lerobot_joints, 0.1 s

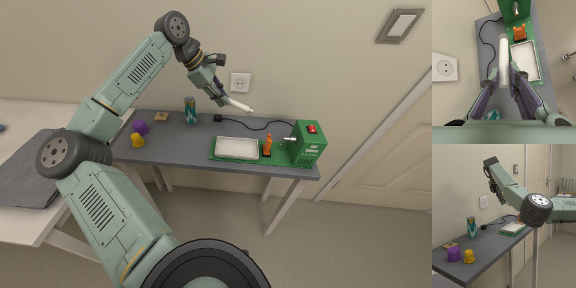R joints -47 94 63 92 63 89 65, 745 -109 211, 3 -56 -83, -89 37 -28, 19. Torso joints 593. Base. Head -8 46. Camera 236 -11 523, 69 -10 -72, -14 -99 0
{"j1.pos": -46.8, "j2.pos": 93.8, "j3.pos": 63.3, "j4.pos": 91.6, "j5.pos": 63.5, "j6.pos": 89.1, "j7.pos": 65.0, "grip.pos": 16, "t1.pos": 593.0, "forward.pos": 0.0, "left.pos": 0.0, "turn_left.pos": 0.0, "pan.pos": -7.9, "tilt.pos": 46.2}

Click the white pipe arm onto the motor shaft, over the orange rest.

{"j1.pos": -47.3, "j2.pos": 87.2, "j3.pos": 65.4, "j4.pos": 97.4, "j5.pos": 61.1, "j6.pos": 84.0, "j7.pos": 57.7, "grip.pos": 0, "t1.pos": 593.0, "forward.pos": -0.2, "left.pos": 0.1, "turn_left.pos": 0.0, "pan.pos": -7.9, "tilt.pos": 46.1}
